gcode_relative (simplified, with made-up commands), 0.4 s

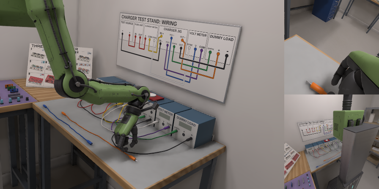R 341 -348 30, 13 -14 -98, -98 -18 -10, 7, tips 17 31 106, 18 63 108, 6 43 74, -10 40 66. Base. Camera -204 -1004 536, 63 71 -31, 77 -63 11

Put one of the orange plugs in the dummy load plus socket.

G91 G1 X0.0 Y9.3 Z-1.6 A0.3 B0.3 C-1.3 S7.2
